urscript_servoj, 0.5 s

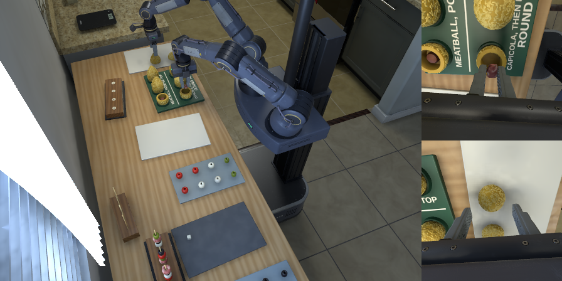R joints 42 35 7 68 -22 66 -29, 454 -562 89, 0 0 -100, -1 -100 0, 66. L joints -44 67 18 64 -30 70 -24, 388 -235 94, 0 0 -100, -100 6 0, 17. Torso joints 535. Base. Camera 721 954 1191, -23 -58 -78, -93 37 0
servoj([0.7358, 0.6128, 0.1209, 1.1914, -0.3813, 1.1489, -0.5102]) # right
rq_move(102) # right
servoj([-0.7689, 1.1751, 0.3209, 1.1169, -0.5307, 1.2295, -0.4180]) # left
rq_move(214) # left
set_torso([0.535])
set_base([0.000, 0.000, 0.0000])

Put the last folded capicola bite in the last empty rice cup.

servoj([0.7413, 0.6343, 0.1157, 1.2059, -0.3843, 1.1124, -0.5073]) # right
servoj([-0.7687, 1.1908, 0.3167, 1.1165, -0.5341, 1.2145, -0.4155]) # left
rq_move(217) # left
set_base([0.000, 0.000, -0.0001])
